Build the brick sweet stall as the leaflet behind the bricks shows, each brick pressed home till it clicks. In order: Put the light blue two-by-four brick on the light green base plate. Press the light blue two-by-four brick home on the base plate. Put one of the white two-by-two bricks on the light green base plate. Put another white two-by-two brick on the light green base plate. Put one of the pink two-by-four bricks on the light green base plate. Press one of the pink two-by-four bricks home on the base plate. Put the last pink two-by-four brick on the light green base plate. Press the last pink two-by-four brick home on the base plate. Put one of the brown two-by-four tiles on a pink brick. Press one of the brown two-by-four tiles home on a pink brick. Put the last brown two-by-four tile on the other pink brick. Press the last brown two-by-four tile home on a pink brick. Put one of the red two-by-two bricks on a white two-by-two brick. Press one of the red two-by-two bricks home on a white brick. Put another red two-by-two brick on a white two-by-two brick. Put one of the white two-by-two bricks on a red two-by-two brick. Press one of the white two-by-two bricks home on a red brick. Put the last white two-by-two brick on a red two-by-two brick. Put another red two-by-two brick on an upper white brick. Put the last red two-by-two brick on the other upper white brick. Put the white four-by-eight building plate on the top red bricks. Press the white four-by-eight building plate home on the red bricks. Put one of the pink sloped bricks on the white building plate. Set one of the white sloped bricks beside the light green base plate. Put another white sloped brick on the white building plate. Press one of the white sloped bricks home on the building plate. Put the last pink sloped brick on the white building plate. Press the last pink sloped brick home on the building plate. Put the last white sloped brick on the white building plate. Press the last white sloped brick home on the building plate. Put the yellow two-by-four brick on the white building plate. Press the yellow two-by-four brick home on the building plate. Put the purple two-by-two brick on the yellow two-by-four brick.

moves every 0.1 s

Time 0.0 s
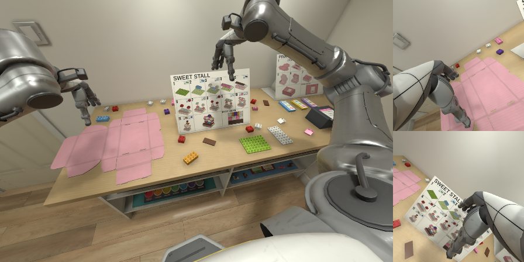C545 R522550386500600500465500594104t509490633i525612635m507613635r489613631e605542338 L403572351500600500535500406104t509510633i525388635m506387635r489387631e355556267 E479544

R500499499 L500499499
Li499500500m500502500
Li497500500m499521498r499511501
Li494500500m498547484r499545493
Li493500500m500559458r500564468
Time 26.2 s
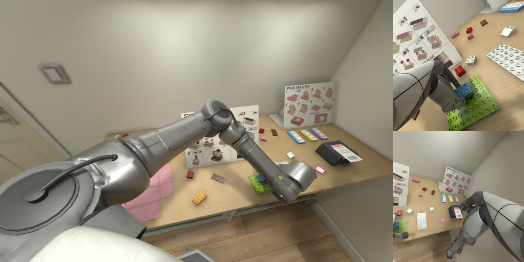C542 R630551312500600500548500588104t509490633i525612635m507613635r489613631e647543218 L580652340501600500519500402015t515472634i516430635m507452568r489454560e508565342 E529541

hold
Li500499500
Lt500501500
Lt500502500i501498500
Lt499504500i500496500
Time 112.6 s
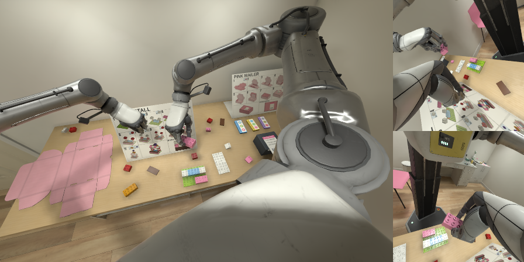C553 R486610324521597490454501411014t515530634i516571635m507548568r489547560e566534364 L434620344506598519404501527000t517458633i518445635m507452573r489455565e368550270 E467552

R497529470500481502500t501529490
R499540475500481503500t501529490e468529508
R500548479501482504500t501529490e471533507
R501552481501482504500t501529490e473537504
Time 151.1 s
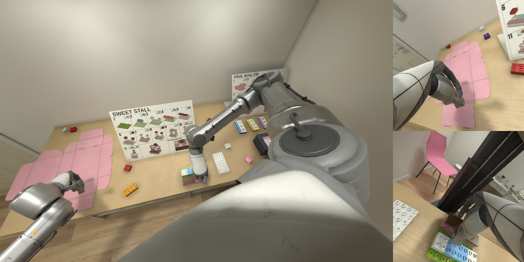C553 R503669311501600497520497402013t516531622i518571624m507548568r489546560e566576362 L368658295501600500564499424000t518457622i521444624m507453573r489455565e365604189 E467552

R499512496500498500500
R500506499
R501501499
hold
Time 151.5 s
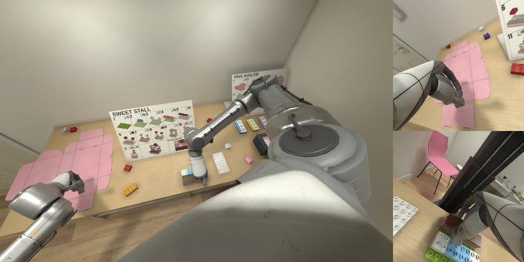C553 R503672311501600497521497402013t516531622i518571624m507548568r489546560e564579361 L368658295501600500564499424000t518457622i521444624m507453573r489455565e365604188 E467552

hold
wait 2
R502500500
hold
hold
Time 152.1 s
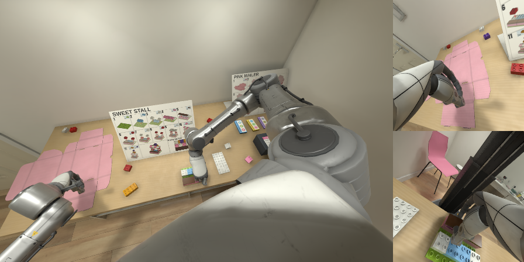C553 R503672311501600497521497402013t516531622i518571624m507548568r489546560e565579361 L368658295501600500564499424000t518457622i521444624m507453573r489455565e365604188 E467552

hold
R500500501501501494500
R500501502502503489500
R499504502501502491500
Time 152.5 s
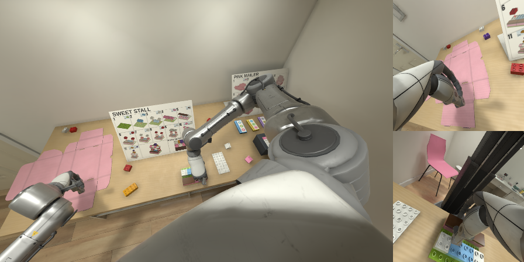C553 R504673312510599499518497402013t516531622i518571624m507548568r489546560e561579362 L368658295501600500564499424000t518457622i521444624m507453573r489455565e365604188 E467552

R499506500
R499505499
R499502498
R499500499
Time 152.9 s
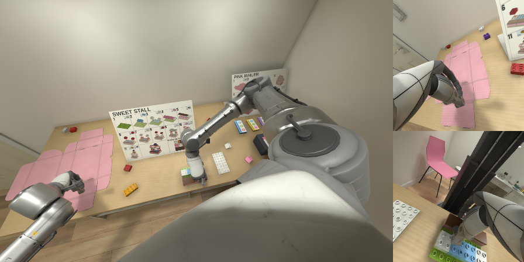C553 R503675312511599498518496402013t516531622i518571624m507548568r489546560e559581362 L368658295501600500564499424000t518457622i521444624m507453573r489455565e365604188 E467552

R498500499
R499500498
R500500497e496498502
R502499497e497498501
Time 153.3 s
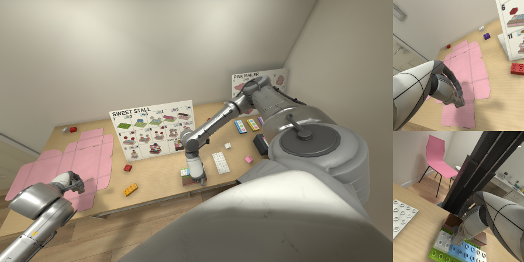C553 R502674311511599498518496402013t516531622i518571624m507548568r489546560e558581362 L368658295501600500564499424000t518457622i521444624m507453573r489455565e365604188 E467552

R502499497
R502500496
hold
R501501498
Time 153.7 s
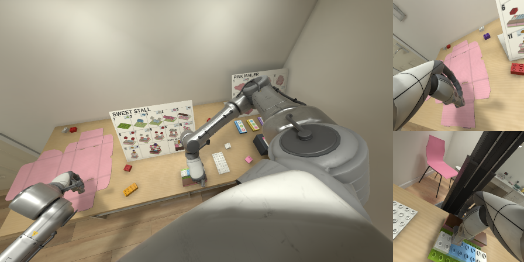C553 R503675310511599498518496402013t516531622i518571624m507548568r489546560e558581362 L368659295501600500564499424000t518457622i521444624m507453573r489455565e365604188 E467552

R501501500t501506499i501493498m500500499r500501500
R501501500t500502499i500498499m500500499r500501500
Rt500499500i500501500m500500501r500499500
Rm500500501r500499500
Rt500498500i500501500
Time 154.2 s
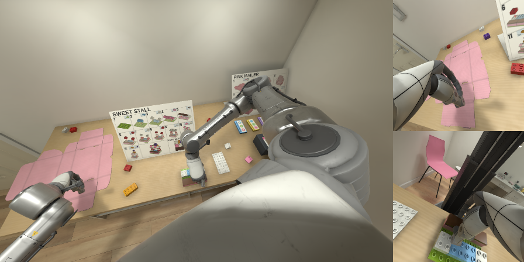C553 R503675310511599498518496402014t516530622i518572623m507548569r489545560e558581362 L368659295501600500564499424000t518457622i521444624m507453573r489455565e365604189 E467552

Ri500502500
Rt499496500i499504500
Rt499495500i499506500m500499503r500499503
Ri499504500m500499506r500499506
Ri500501500m500500506r500500507
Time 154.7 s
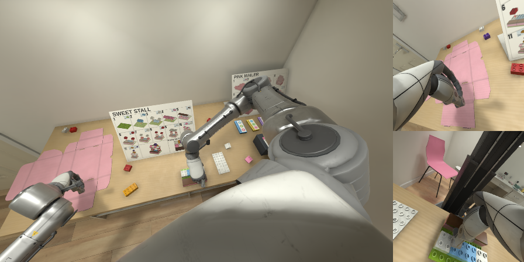C553 R503675310511599498518496402021t516525622i517578623m507547572r489545563e558581362 L368658295501600500564499424000t518457622i521444624m507453573r489455565e365604188 E467552

Rm500500507r500499506
R500497499m500500506r500499505
R500494499501500501500r500499504
R499492499501500506500
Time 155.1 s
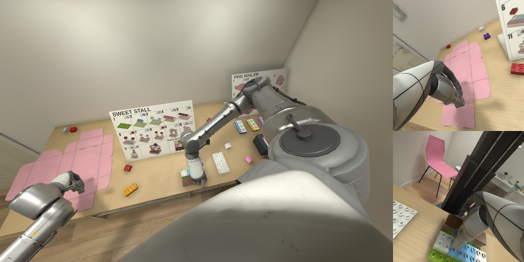C553 R503674310511599499518497402022t515524622i517577623m507547579r489543570e558581362 L368659295501600500564499424000t518457622i521444624m507453573r489455565e365604188 E467552

R499492498502500511500
R499495498501500509500
hold
R500499500500500501500
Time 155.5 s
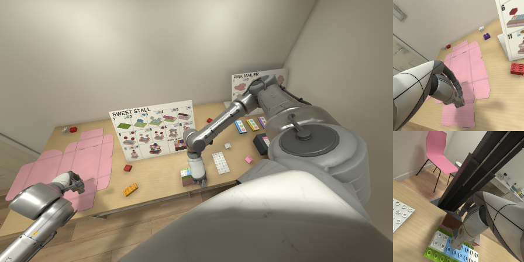C553 R501672310500600500518500402022t515524622i517577623m507547580r489544571e563579361 L367658295501600500564499424000t518457622i521444624m507453573r489455565e365604189 E467552

Rt500502500i500498500
Rt501505500i501495500
hold
Rt501505500i501495500
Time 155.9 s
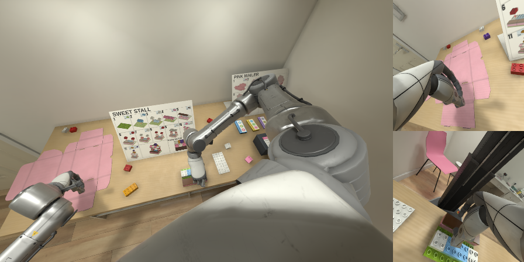C553 R501672310500600500518500402016t516528622i518573623m507547580r489544571e564579361 L368659295501600500564499424000t518457622i521444624m507453573r489455565e365604188 E467552

R501500499t501505500i500495500
Rt501505500i500495500
Rt501505500i500495500
Rt501505500i501495500
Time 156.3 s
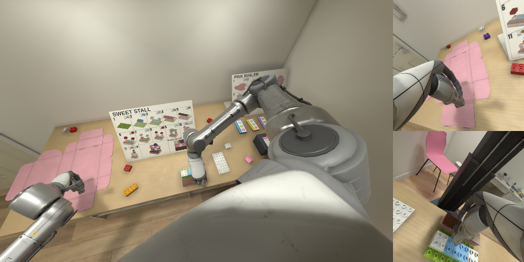C553 R502672310500600500518500402008t517534622i518568624m507547580r489544571e564579361 L368659295501600500564499424000t518457622i521444624m507453573r489455565e365604188 E467552

Rt501505500i501495500
Rt501504500i501495500
Rt501504500i500495500
Rt501504500i500495500
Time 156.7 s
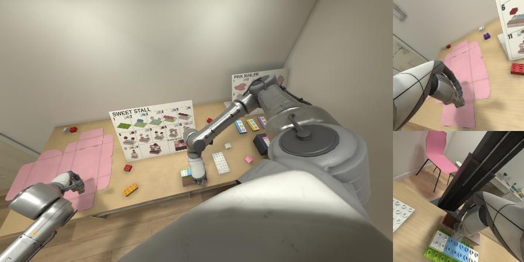C553 R501672310500600500518500402000t518539622i519562624m507547580r489544571e564579361 L368659295501600500564499424000t518457622i521444624m507453573r489455565e365604188 E467552

Rt501504500i500495500
Rt501504500i501495500
Rt501504501
R501503499t500501500i500498499
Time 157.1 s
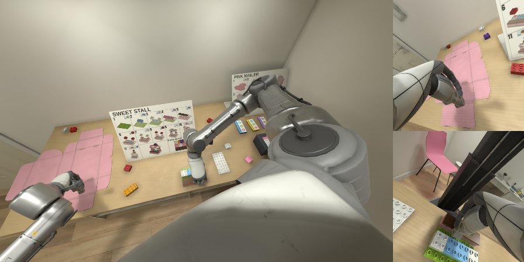C553 R502672310500600500518500402000t518543622i520557624m507547580r489544571e564579361 L368659295501600500564499424000t518457622i521444624m507453573r489455565e365604188 E467552

R501506499t501505498i501495497m500500499r500500498
R501509499t500504498i500495498m500500496r500500497
R502510499r500500497
R502511500m500500497r500500497
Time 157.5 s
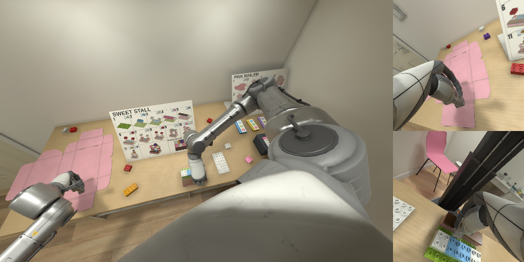C553 R502675310500600500518500402000t519544622i520555622m507548577r489544568e563581361 L368659295501600500564499424000t518457622i521444624m507453573r489455565e365604189 E467552

R502512500t501506498i501495498m500500497r500501497
R502511501t501509498i501493498m500500497r500500497
Rt501509498m500500497r500501497
R503509501t501509499m500500497r500501497
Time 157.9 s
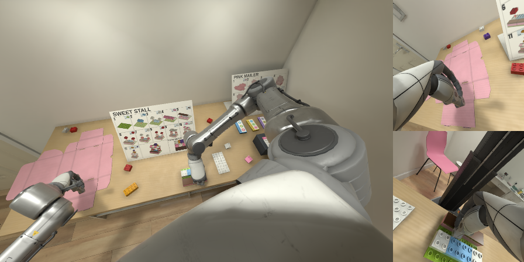C553 R502676310500600500518500402000t519544621i520554621m507548573r489544565e563582361 L367659296501600500564499424000t518457622i521444624m507453573r489455565e366604189 E467552

R503507501t501509499m500500497r500501497
R502501501
R501494501t501509498m500500497r500501498
R501494501t501508498m500501497r500501498
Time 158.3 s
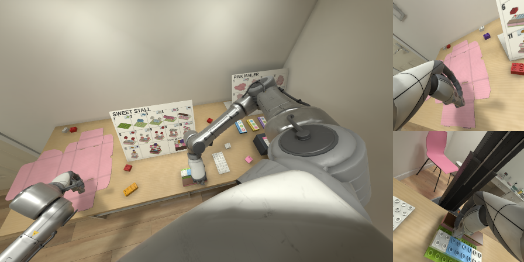C553 R502675310501600500518500402000t519544622i520555623m507548570r489545562e563581361 L368659296501600500564499424000t518457622i521444624m507453573r489455565e366604189 E467552

Rt501508497i502492496
Rt501508497r500501499
Rt501508497
Rt501508497
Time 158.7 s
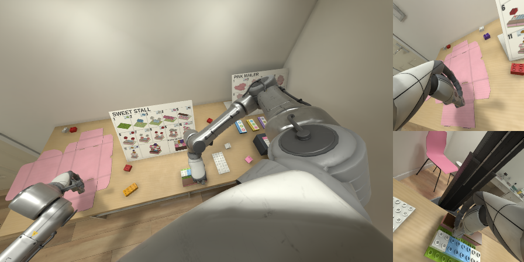C553 R502674310500600500518500402000t519544622i521555624m507549568r489547560e564580361 L368658295501600500564499424000t518457622i521444624m507453573r489455565e365604189 E467552

Rt501508497
Rt501508497
Rt500503499i499497498m500500499
Ri499498498m500499502r500499502
R501497499t501502499m500499504r500498503
